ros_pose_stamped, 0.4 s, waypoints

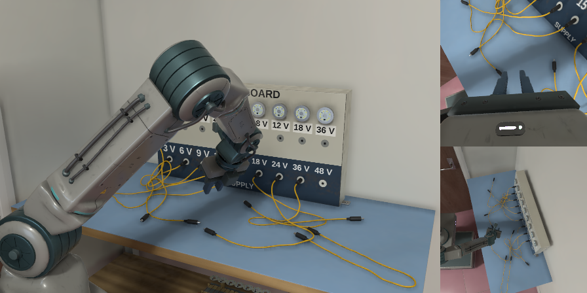R 546 34 105, 19 59 -79, 95 -31 0, 26. Base. Camera -253 -696 545, 72 63 -29, 66 -75 -2
pose: {position: {x: 0.5463, y: 0.0342, z: 0.1052}, orientation: {x: -0.764, y: -0.556, z: -0.266, w: 0.191}}
gripper: {position: 0.0259}
base: {forward: 0.0000, left: 0.0000, turn_left: 0.000}

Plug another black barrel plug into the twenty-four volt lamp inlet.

pose: {position: {x: 0.4981, y: 0.0000, z: 0.0694}, orientation: {x: -0.687, y: -0.639, z: -0.256, w: 0.233}}
